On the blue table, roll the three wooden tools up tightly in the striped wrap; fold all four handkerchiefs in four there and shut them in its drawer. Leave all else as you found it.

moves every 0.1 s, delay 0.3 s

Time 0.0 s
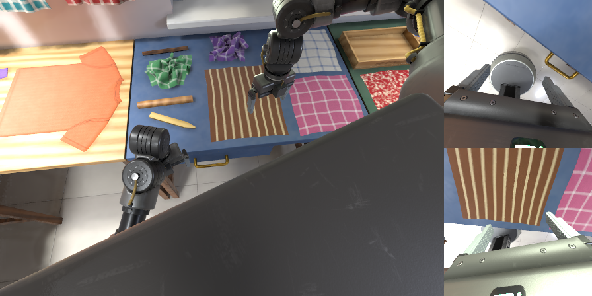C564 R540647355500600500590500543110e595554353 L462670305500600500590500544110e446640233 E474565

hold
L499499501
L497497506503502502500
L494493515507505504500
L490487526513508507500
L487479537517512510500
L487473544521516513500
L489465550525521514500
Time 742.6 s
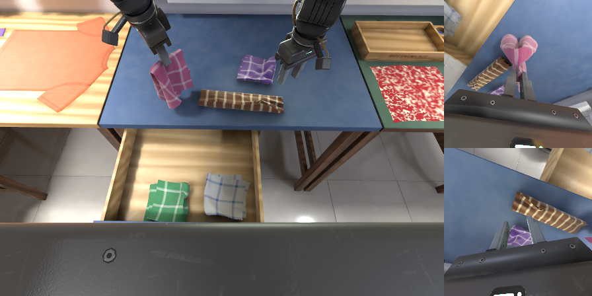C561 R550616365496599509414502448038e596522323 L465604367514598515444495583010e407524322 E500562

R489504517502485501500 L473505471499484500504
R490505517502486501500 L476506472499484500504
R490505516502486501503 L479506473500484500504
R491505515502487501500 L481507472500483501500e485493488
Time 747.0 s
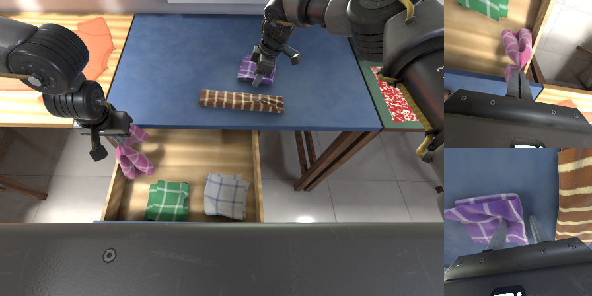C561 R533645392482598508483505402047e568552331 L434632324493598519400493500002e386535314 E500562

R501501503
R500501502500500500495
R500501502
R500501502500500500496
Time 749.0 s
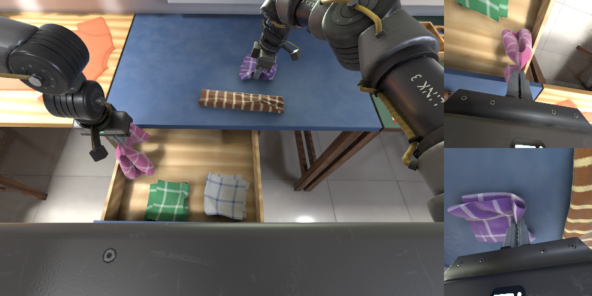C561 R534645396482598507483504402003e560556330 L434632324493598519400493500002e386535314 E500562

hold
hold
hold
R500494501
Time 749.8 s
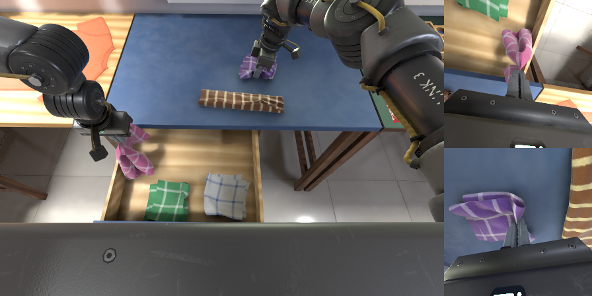C561 R534643396482598508483504402003e561555330 L434632324493598519400493500002e386535314 E500562

R500475502
R500471501
R500471501
R500474501
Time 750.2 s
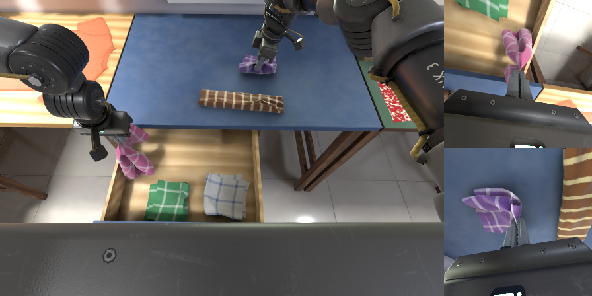C561 R534635397482598508483505402003e562549331 L434632324493598519400493500002e386535314 E500562

R500480501
R500488500
hold
hold
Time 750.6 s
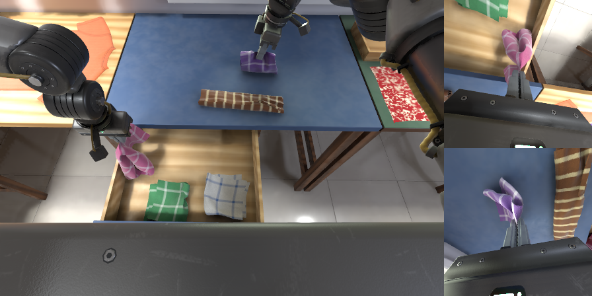C561 R534624398482598508483505402003e563542331 L434632324493598519400493500002e386535314 E500562

hold
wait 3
R500491498500502500500
R499481496500504500500
R499472495500506500500
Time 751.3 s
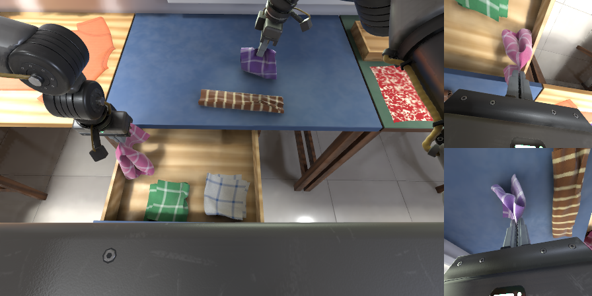C561 R534622398482598507483504402003e563540330 L434632324493598519400493500002e386535314 E500562

R499471494500506500500
R500474495500505500500
R500479496500504500500
R500488498
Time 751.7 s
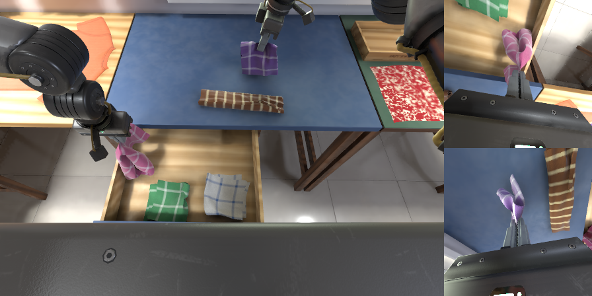C561 R534615396483598509477504403003e565535330 L434632324493598519400493500002e386535314 E500562

hold
hold
hold
hold
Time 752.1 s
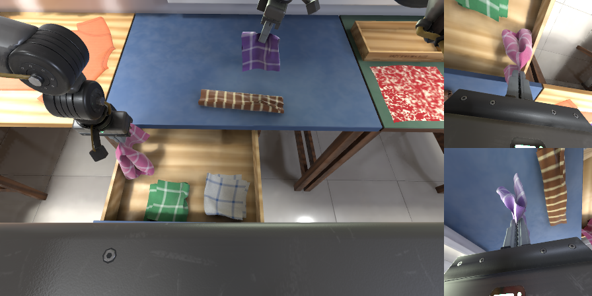C561 R534607395483598510473505404003e567529329 L434632324493598519400493500002e386535314 E500562

hold
hold
hold
hold
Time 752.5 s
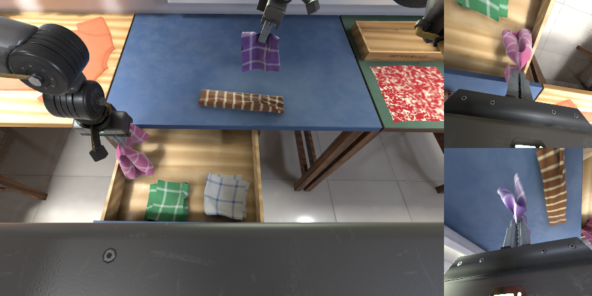C561 R534607395483598509473505404003e567529329 L434632324493598519400493500002e386535314 E500562

hold
hold
hold
hold
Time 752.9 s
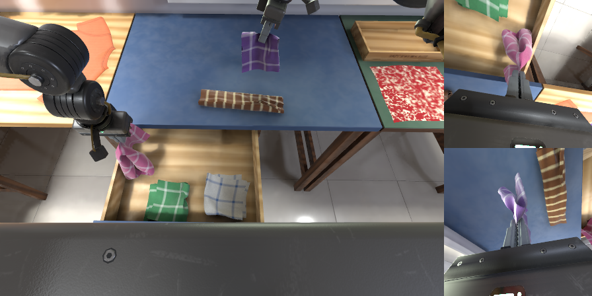C561 R534607395483598509473505404003e567529329 L434632324493598519400493500002e386535314 E500562

hold
hold
hold
hold
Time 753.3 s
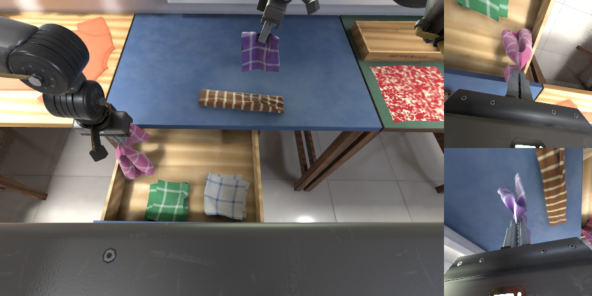C561 R534607395483598509473505404003e567529329 L434632324493598519400493500002e386535314 E500562

hold
R499497489500506500500
R498494477500513500500
R498490467500517501500
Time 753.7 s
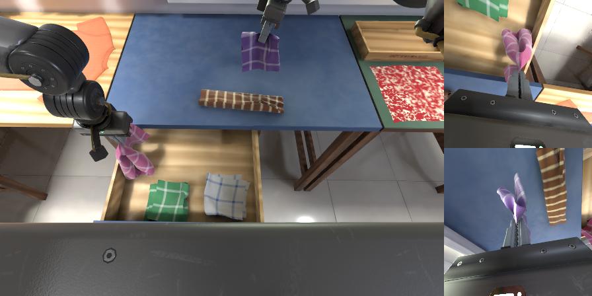C561 R534607395483598509473505404003e567529329 L434632324493598519400493500002e386535314 E500562

R497489463500519501500
R496491463500520500500
R495494463500520500500
R495498463500520500500 L499500500
